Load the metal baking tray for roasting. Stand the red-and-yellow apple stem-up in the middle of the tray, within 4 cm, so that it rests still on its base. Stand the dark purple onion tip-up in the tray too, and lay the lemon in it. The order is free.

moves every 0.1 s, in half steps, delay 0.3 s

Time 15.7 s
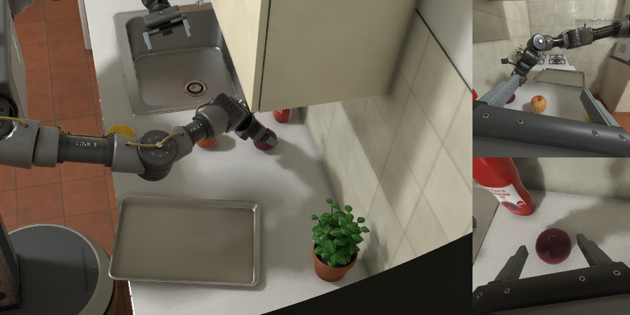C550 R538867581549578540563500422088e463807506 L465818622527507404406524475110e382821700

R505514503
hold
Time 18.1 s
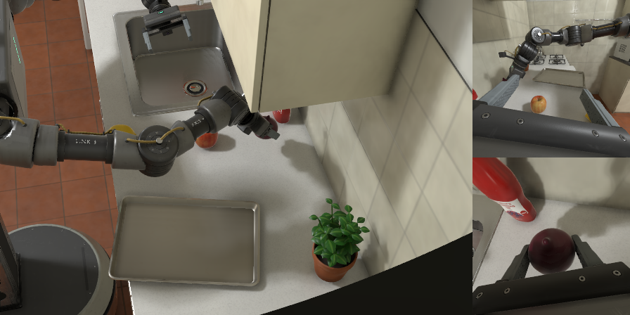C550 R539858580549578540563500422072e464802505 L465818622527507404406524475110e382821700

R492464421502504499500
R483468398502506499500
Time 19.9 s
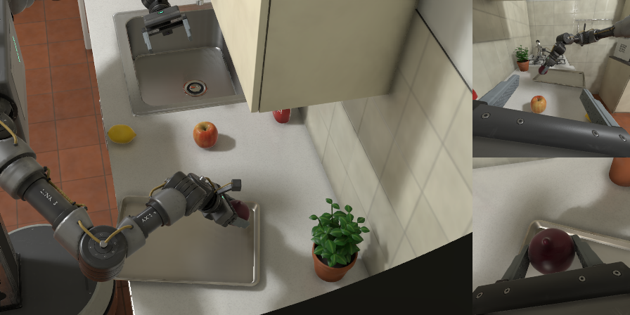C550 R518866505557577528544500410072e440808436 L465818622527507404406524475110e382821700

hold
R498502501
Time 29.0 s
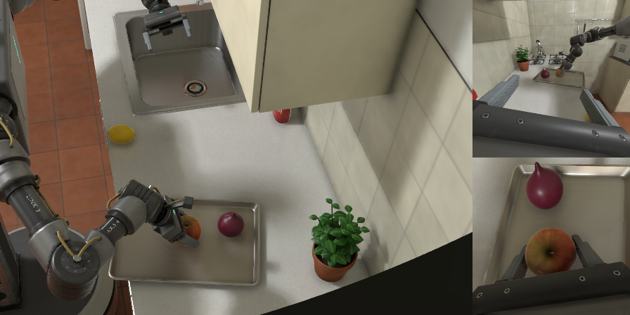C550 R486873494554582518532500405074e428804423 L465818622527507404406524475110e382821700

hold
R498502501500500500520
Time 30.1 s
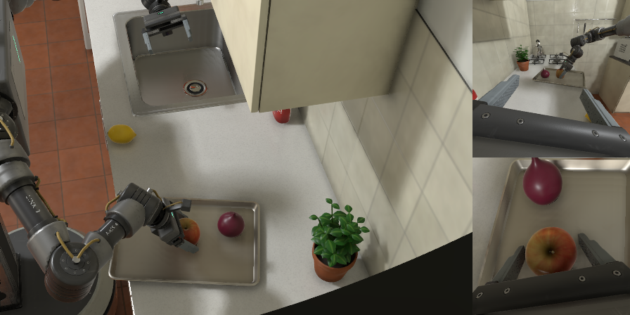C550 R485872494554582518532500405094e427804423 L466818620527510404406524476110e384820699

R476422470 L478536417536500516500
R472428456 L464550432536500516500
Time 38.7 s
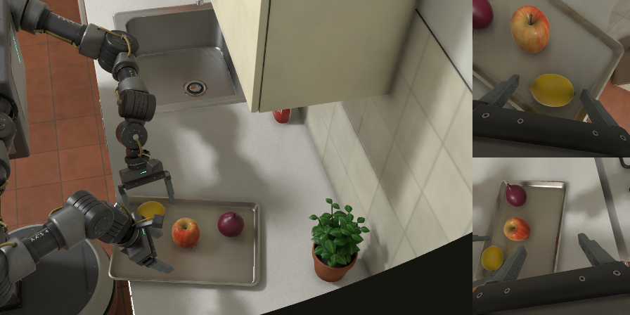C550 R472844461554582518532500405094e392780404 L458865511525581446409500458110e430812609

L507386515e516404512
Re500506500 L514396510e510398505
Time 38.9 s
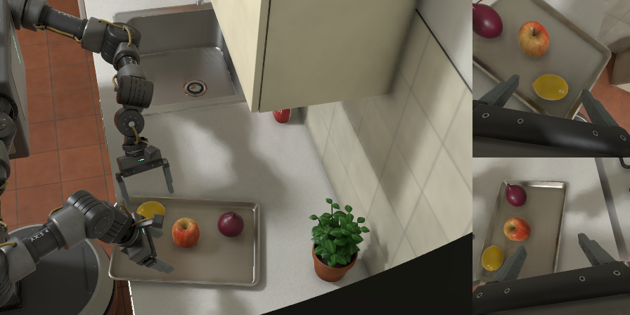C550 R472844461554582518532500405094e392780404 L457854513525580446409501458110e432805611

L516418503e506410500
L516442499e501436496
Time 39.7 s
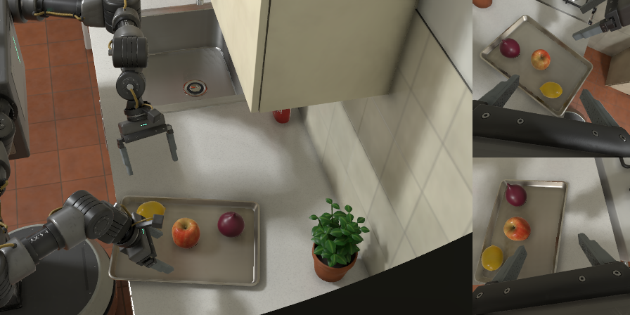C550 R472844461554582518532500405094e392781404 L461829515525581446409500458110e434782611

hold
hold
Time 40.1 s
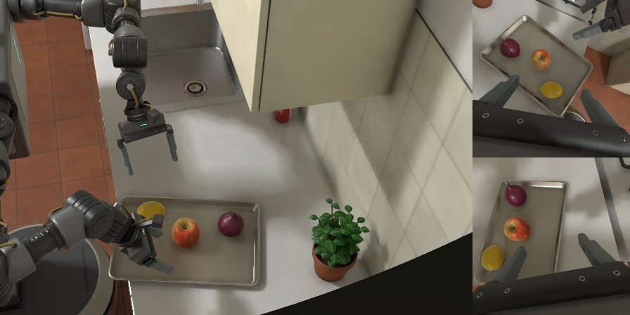C550 R472844461554582518532500405094e392781404 L461829515525581446409500458110e434782611

hold
hold
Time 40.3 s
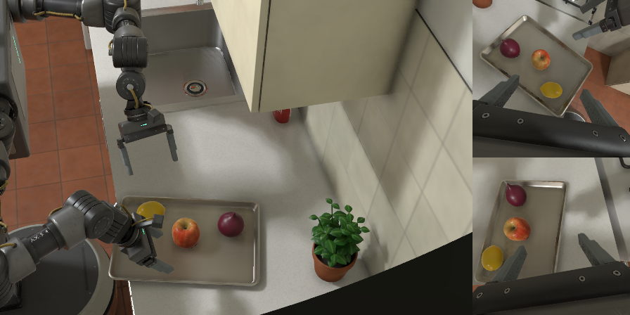C550 R472844461554582518532500405094e392781404 L461829515525581446409500458110e434782611

hold
hold
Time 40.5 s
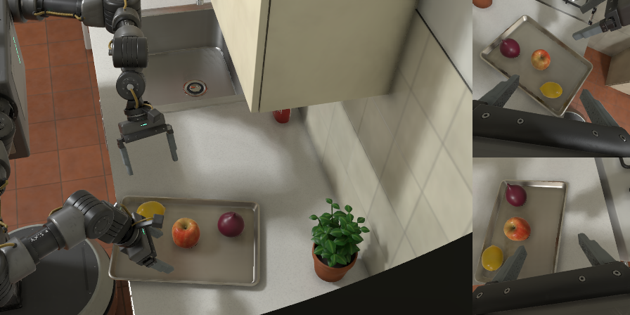C550 R472844461554582518532500405094e392781404 L461829515525581446409500458110e434782611

hold
hold
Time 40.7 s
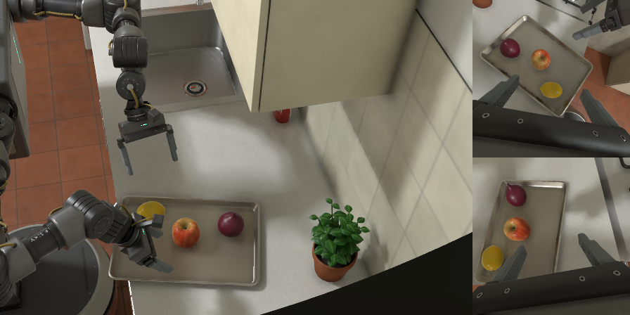C550 R472844461554582518532500405094e392781404 L461829515525581446409500458110e434782611

done
